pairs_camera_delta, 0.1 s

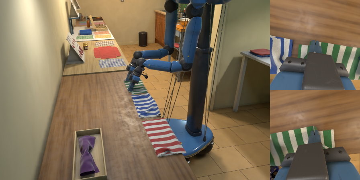R -61 -89 1902, -38 87 31, -20 -41 89, 2. L -38 -5 1722, -38 87 32, -20 -41 89, 2. Base. Camera 1540, -2 -91 -42

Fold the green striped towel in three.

R: position x=-1 y=-1 z=+5 grip=+40 | L: position x=+1 y=+3 z=-3 rotation rx=-0.4 ry=+0.1 rz=-0.3 grip=+40 | base forward=+0 left=+0 turn_left=+0.0
